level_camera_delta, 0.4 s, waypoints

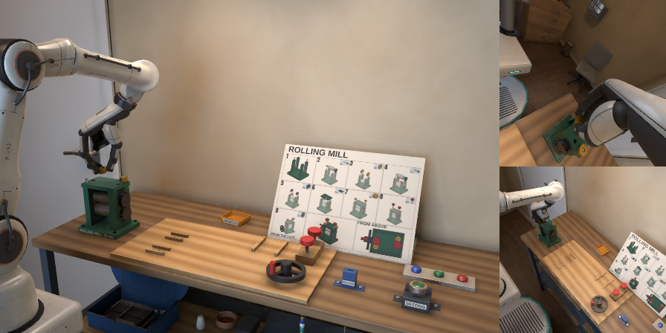R -432 382 1318, 3 100 7, -100 3 0, 14, tips 21 50 175, 34 86 178, 8 85 176, -15 61 79, -31 60 72. Base. Camera 609, 0 28 96, 100 0 0

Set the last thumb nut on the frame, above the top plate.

R434506551488470503486t504518494i498487496m500495498r500501500l501500500
